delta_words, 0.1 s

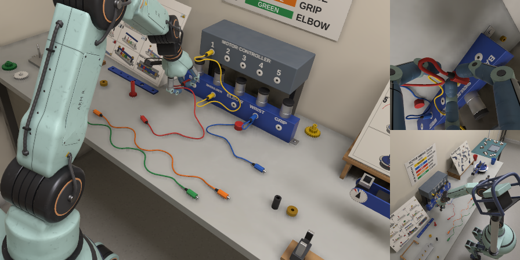R 19 639 1007, 28 89 36, 53 -45 72, 21, tips 0 -30 139, 13 3 139, -12 0 138. Base. Camera 729, 5 64 77, 100 -8 0

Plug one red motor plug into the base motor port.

R left 4 down 27 away 12 tipnear 1 ccw 3 tipleft 1 close 15t500500500i488497493m511500495 B500500500
